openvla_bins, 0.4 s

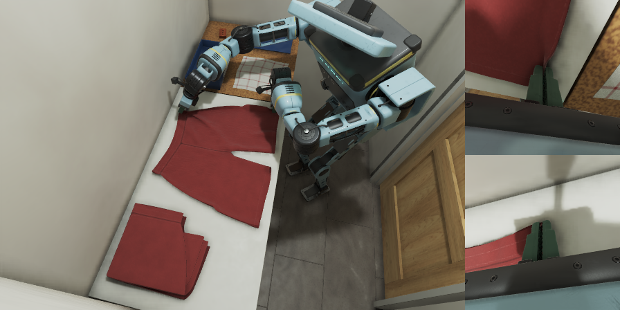R -240 -212 1346, -44 45 77, 21 -79 58, 3. L 199 -216 1360, 0 52 85, 17 -84 51, 3. Base. Camera 1059, 0 -52 -85

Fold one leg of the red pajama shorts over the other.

129 126 127 127 127 128 3 128 126 126 128 128 128 0 128 128 128
